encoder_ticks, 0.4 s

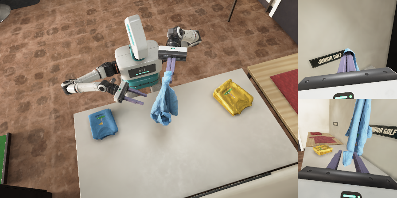R joints 114 68 -83 130 -86 27 22, 444 -56 339, 55 82 -14, 83 -56 1, 48. L joints 151 23 -94 62 98 -53 -150, 565 61 661, 91 -41 -8, -41 -91 0, 2. Torso joints 200. Base. Camera 1013 -99 1344, -49 7 -87, 26 96 -7
3350,2827,1107,3528,1071,2350,2296,48,3764,2305,974,2758,3159,1444,347,2,200,0,0,2048

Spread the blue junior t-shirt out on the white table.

3354,2695,1115,3533,768,2408,2625,45,3764,2306,974,2759,3158,1445,347,1,201,0,0,2048
